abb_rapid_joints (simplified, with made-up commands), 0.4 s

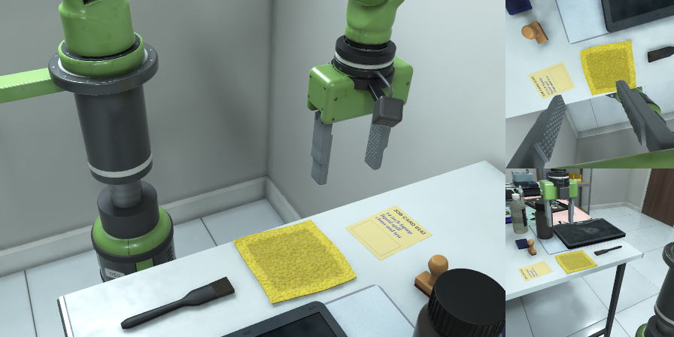R joints -30 38 97 -15 53 17, 378 212 165, 0 -2 -100, 0 -100 2, 68. Camera 822 -128 572, -72 34 -60, 42 91 1
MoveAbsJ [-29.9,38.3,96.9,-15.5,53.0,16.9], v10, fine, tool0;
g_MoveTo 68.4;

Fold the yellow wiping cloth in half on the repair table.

MoveAbsJ [-32.3,48.8,101.7,-14.6,36.4,27.5], v300, fine, tool0;
g_MoveTo 42.4;
